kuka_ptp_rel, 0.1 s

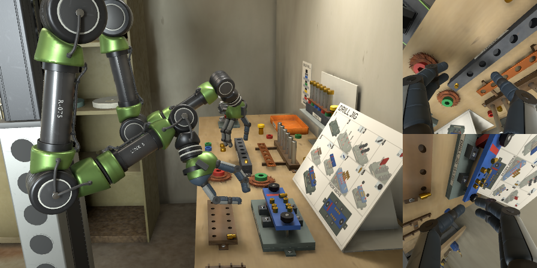R joints -27 -20 133 -34 -110 8, 427 -199 119, 80 -25 -55, 60 43 68, 17, tips 0 -17 145, 12 17 146, -12 17 146. L joints 5 -1 121 -21 -86 -151, 482 297 101, 0 0 -100, 77 64 0, 78, tips 0 48 146, 12 -47 147, -12 -47 147. Torso joints 666. Base. Camera 321 -1038 531, 2 96 -29, 100 -3 -4

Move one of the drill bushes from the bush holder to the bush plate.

R: PTP_REL {A1 1.09, A2 -2.77, A3 0.10, A4 -1.19, A5 3.69, A6 -4.31}
R: GRIP(17.9)
L: GRIP(78.8)
